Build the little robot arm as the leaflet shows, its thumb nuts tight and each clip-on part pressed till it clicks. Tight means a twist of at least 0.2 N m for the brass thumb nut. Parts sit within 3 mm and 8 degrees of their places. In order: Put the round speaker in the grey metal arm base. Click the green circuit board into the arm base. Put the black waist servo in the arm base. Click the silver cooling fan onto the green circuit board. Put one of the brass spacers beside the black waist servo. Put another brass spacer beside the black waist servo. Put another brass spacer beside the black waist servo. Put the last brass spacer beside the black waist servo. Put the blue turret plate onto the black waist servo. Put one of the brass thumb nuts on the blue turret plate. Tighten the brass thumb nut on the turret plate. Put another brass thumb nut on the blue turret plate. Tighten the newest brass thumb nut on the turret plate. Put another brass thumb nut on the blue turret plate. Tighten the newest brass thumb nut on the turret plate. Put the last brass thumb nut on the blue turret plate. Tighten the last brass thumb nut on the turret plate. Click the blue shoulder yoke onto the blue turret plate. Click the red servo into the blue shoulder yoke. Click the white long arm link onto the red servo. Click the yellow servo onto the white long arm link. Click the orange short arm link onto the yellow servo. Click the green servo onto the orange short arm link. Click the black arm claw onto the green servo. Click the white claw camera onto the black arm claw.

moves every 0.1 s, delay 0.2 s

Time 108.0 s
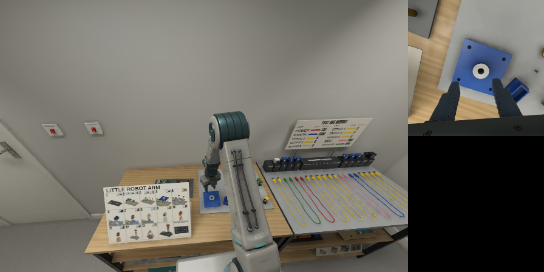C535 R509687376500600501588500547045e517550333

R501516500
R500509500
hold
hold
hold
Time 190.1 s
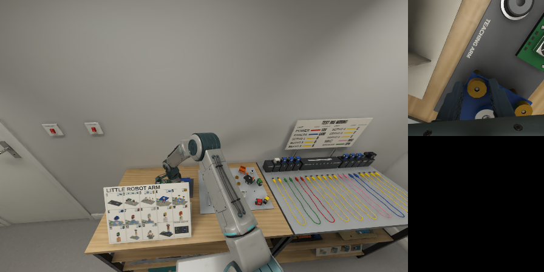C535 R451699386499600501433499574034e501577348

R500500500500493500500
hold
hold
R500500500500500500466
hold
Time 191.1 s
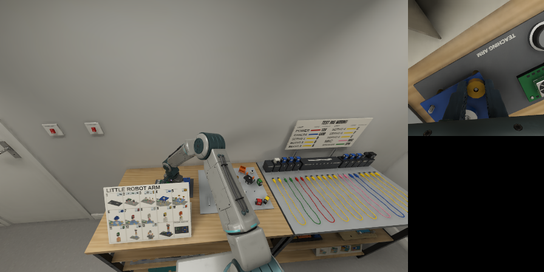C535 R451698386499600501408499539023e505579350

R501500499500558500500
R501500499500560500500
R501500499500560500500
R501500499500560500500
R501500499500560500500
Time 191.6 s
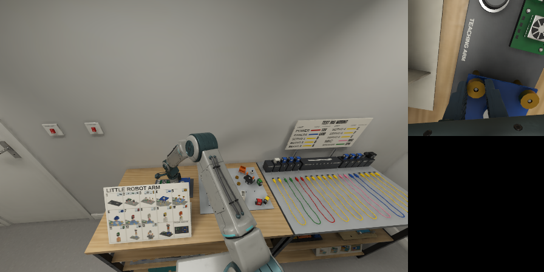C535 R451699386499600501475499597023e498576346

R501499499500560500500
R501499499500560500500
R501499499500560500500
R501499499500560500500e479499485
R501499499500560500500
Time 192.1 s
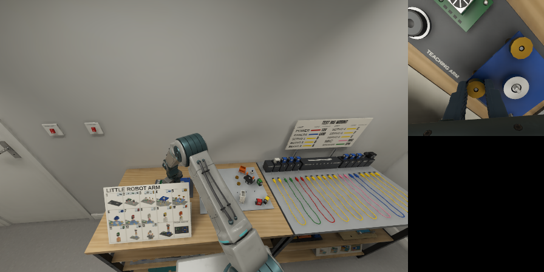C535 R451699386499600500570500571023e489575340

R501499499500560500500
R501499499500560500500
R501499499500560500500
R501499499500560500500
R501499499500560500500
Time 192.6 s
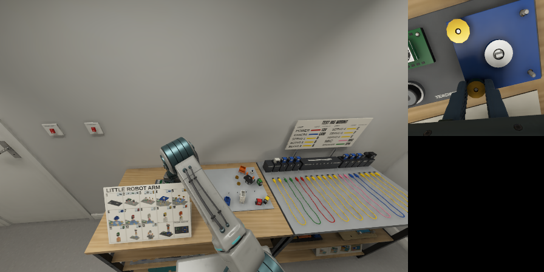C535 R451699386499600500597501476023e479575333

R501499499500560500500
R501499499500560500500
R501499499500560500500
R501499499500561500500
R501499499500549500500
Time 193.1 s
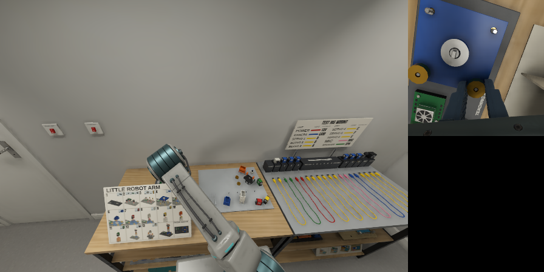C535 R451699386499600500531501405024e471578327

R500499499500527500500
hold
R500499500500502500500
hold
R500499500500500500510
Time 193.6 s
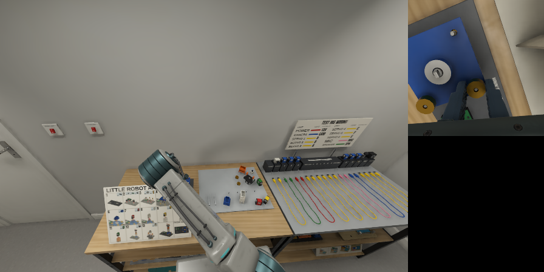C535 R451699386499600501477500403025e466580323

R500499500500500500509
R500498500
R501490500
R503480500500499500500
R511472501500494500500
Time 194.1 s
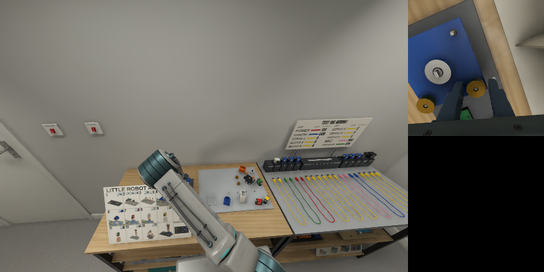C535 R451698386499600501476500403034e466580323

R523471503500487500504
R539479506500479500500
R551490508499472500500
R557499508499469499500
R559501509499468499500
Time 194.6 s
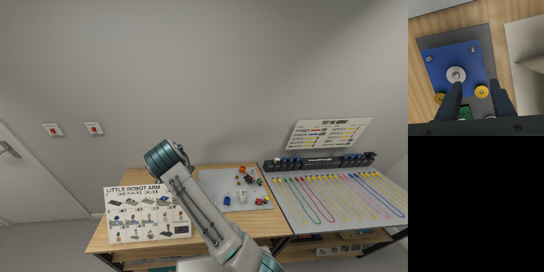C535 R462686388499600501498501400038e472570323

R559501508499467500500
R559500509499467500500
R559500509500467500500
R558501508500467500500
R558501508500467500500
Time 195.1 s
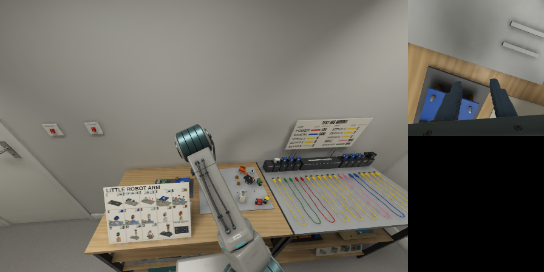C535 R492687393500600500552500415038e492563334

R559501508500467500500e542498514
R558501509500467500500
R558501509500467500500
R558501509500467500500
R559501509500468500500
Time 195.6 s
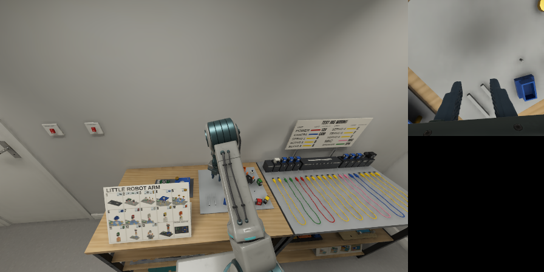C535 R521687398500600500590500457038e514561342

R558501509500468500500
R557502509500468500500
R551506507500471500500
R543511506500476500500
R527518504500484500500
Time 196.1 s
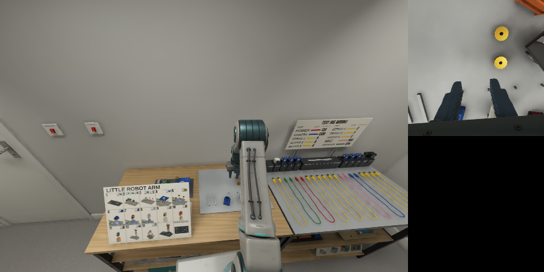C535 R551688403500600501599500513038e538563345

R513523502500492500500
R503520501
R500513501
hold
hold
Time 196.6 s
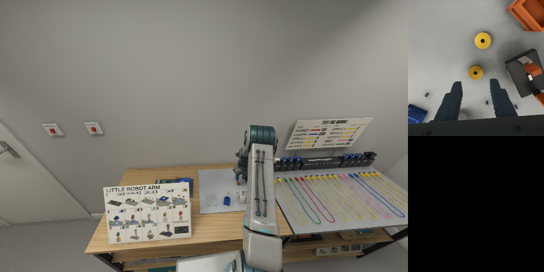C535 R561697405500600500595500532038e549570349

R500500500
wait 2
R500509500
R500519500
R500527500
R500526501
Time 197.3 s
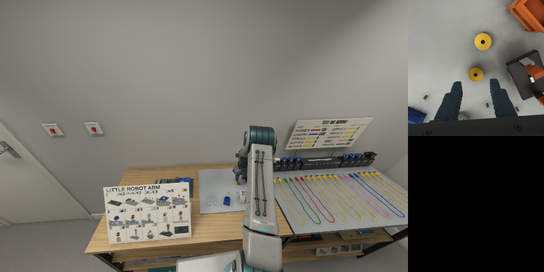C535 R561699405500600501595500532038e549572350

R499520501
R499512501
R500505500
R500502499
hold
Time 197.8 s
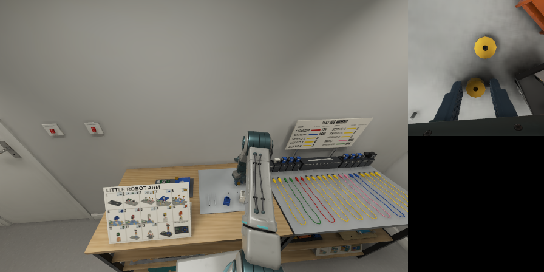C535 R561710405500600500595500531038e550580354

R500500500500500501463
hold
hold
hold
hold
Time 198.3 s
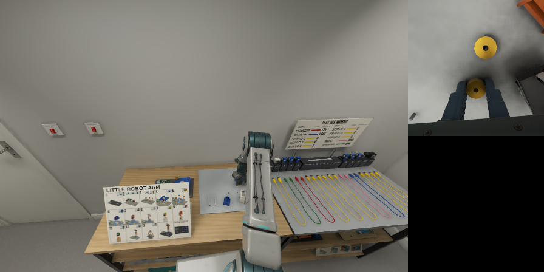C535 R561710405499600501595500531025e550580354

hold
R499490500
R496479500500497500500
R486469500500488500500
R473468501500478500500
R458475502500466500500
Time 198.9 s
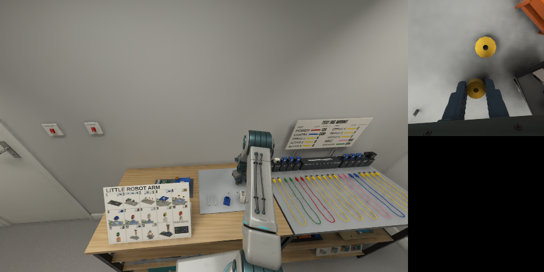C535 R560706405499600501595500533025e550577353

R447484502500456500500
R442490502500451500500
R440490502500451500500
R440491501499451500500
R440490502500451500500
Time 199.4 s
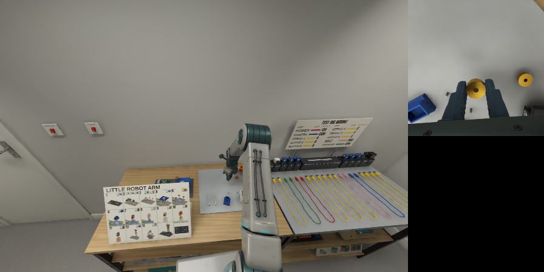C535 R539695406499600501558500581025e543569349

R441491503500451500500
R441491502500451500500
R441491502500450500500
R441491502500450501500
R441491502500451501500
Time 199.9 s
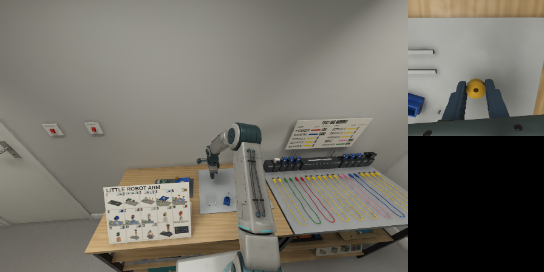C535 R508690406500600500475500597025e534569350

R442491502500452500500
R446494502500456500500
R453499502500461500500
R467509501500472501500
R480517501501484501500
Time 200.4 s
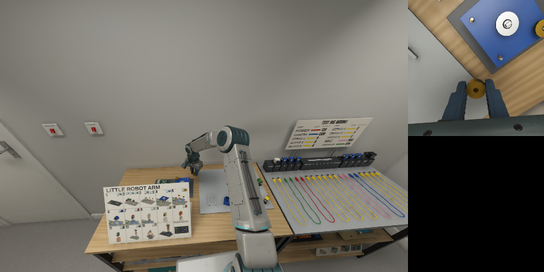C535 R479686406500600500411500546025e525575353

R492518500501493501500
R498512500
R500506500
hold
hold
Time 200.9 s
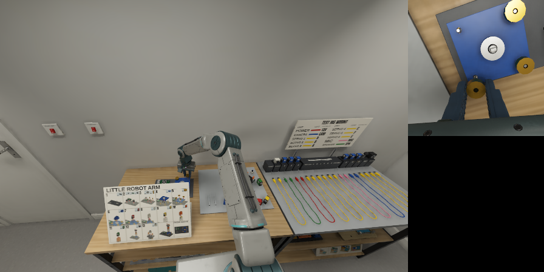C535 R469692407499600501402499518025e520582355

hold
R500504499
R500508499500500499500
R500510499
R500509499
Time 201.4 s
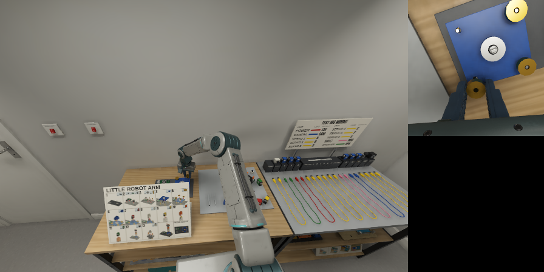C535 R469694407499600501402499519025e520583356

R501508499
R501507500
R500505500
hold
hold
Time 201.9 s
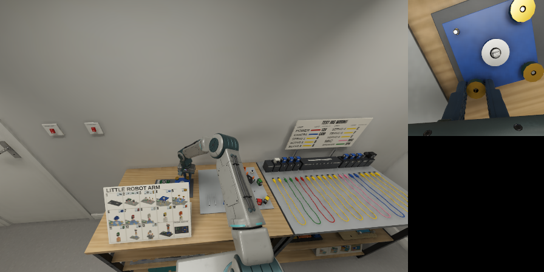C535 R469698406500600501402500519025e519585357

R500502500500525500500
R500502500500550500500
R500502500500564500500
R501502500500565500500
R501502500500565500500
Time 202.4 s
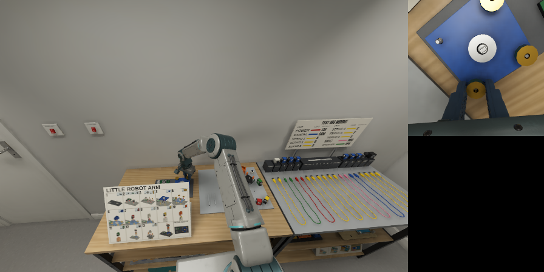C535 R469698407500600501419500558025e516584356

R501502500500565500500
R501502499500565500500
R501502499500565500500
R500502499500565500500
R500501499500565500500
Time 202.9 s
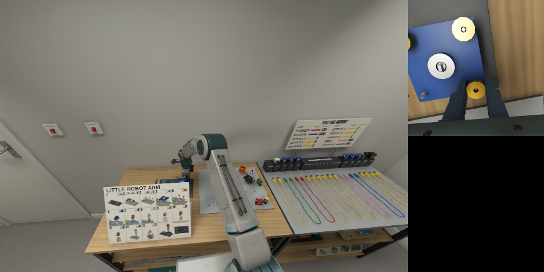C535 R469698407499600500517500599024e507581352

R501501499500565500500
R501501499500565500500
R501501500500565500500e475501489
R501501500500565500500
R501501500501565500500
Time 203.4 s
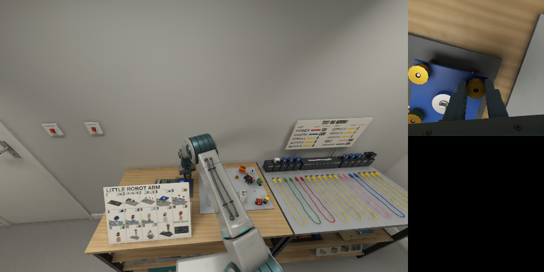C535 R469698406499600501596501527023e497580348

R501501500501564500500
R501501500500564500500
R501501500500565500500
R501501500500565500500
R501501500500565500500
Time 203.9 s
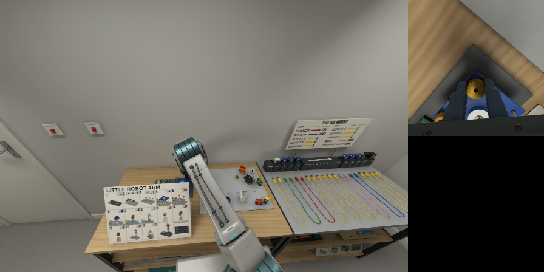C535 R469698407499600501566501425023e486581342

R501500500501564500500
R501500500501564500500
R501500500500564500500
R501500500500560500500
R501500500501540499500
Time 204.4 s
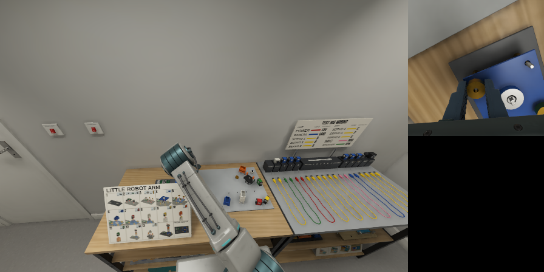C535 R469698406499600501460501408023e477585337

hold
R501500500500503500500
hold
hold
R501500500500500500511
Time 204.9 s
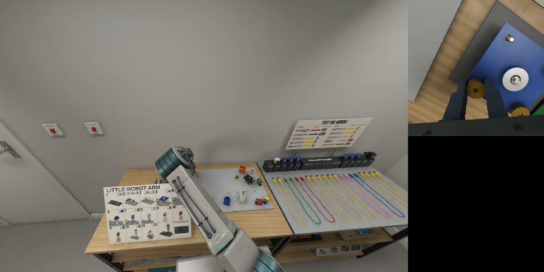C535 R469699406500600501423500436023e473588335

hold
hold
hold
R500500500500487500500
R500500500500464500500
